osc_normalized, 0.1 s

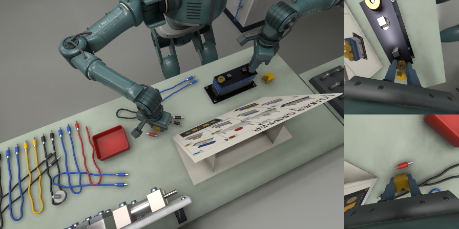R 443 -360 21, 1 1 -100, -70 -71 -1, 31. L 393 68 109, 0 0 -100, -83 56 0, 25. Base. Camera 693 -380 667, -39 13 -91, 40 92 -4

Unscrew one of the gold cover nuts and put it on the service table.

[0.001, 0.001, -0.004, 0.000, 0.000, 0.000, 0.17, 0.000, 0.000, 0.000, 0.000, 0.000, 0.000, 0.99, 0.000, 0.000, 0.000]
